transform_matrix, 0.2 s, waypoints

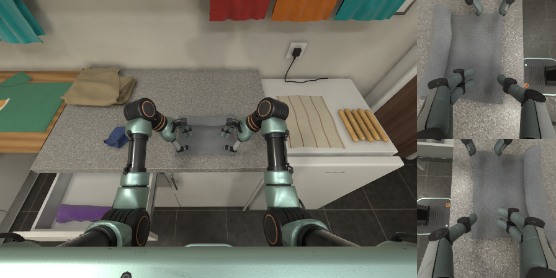R 526 -68 215, 10 52 -85, 99 2 13, 33, tips 0 -25 145, 12 25 146, -12 25 146. L 526 82 215, 12 -51 -85, -99 -2 -13, 38, tips 0 28 145, 12 -27 147, -12 -27 147. Base. Head 0 56. Camera 125 0 829, 55 0 -83, 0 -100 0
right matrix: -0.081 0.992 0.098 0.526 0.852 0.017 0.523 -0.068 0.518 0.126 -0.846 0.215; gripper: 0.033; thumb: 0.000 -0.025 0.145; index: 0.012 0.025 0.146; middle: -0.012 0.025 0.146
left matrix: -0.052 -0.992 0.119 0.526 -0.863 -0.015 -0.506 0.082 0.503 -0.129 -0.855 0.215; gripper: 0.038; thumb: 0.000 0.028 0.145; index: 0.012 -0.027 0.147; middle: -0.012 -0.027 0.147
base: 0.000 0.000 0.000
head: 0.000 0.980

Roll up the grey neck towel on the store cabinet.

right matrix: -0.087 0.992 0.095 0.510 0.848 0.024 0.530 -0.067 0.523 0.127 -0.843 0.203; gripper: 0.038; thumb: 0.000 -0.028 0.145; index: 0.012 0.027 0.146; middle: -0.012 0.027 0.146
left matrix: -0.053 -0.992 0.118 0.511 -0.859 -0.015 -0.512 0.082 0.509 -0.129 -0.851 0.204; thumb: 0.000 0.027 0.145; index: 0.012 -0.028 0.147
